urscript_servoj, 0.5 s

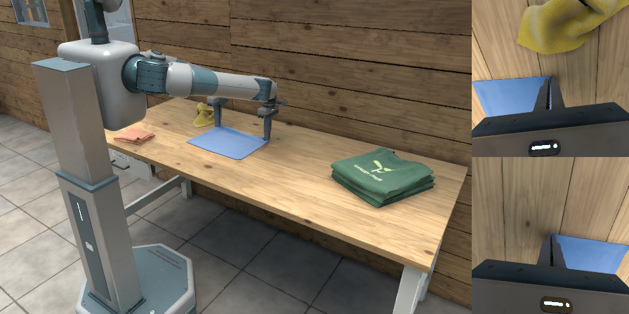R joints 73 29 -92 57 85 -77 -61, 730 -290 828, -7 0 -100, -100 0 7, 3. L joints 79 3 -108 46 97 -72 -48, 730 36 827, -6 0 -100, 100 0 -6, 5. Torso joints 784. Base. Camera -760 -1212 1648, 70 53 -47, 59 -81 -3
servoj([1.2815, 0.5033, -1.6003, 0.9908, 1.4775, -1.3477, -1.0685]) # right
rq_move(250) # right
servoj([1.3755, 0.0530, -1.8784, 0.7964, 1.6950, -1.2489, -0.8297]) # left
rq_move(244) # left
set_torso([0.784])
set_base([0.000, 0.000, 0.0000])

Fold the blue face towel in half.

servoj([1.2800, 0.4881, -1.5882, 0.9371, 1.4476, -1.2992, -1.1088]) # right
rq_move(252) # right
servoj([1.3697, 0.0153, -1.8734, 0.7211, 1.6593, -1.2139, -0.8450]) # left
rq_move(241) # left
set_base([0.000, 0.000, -0.0005])
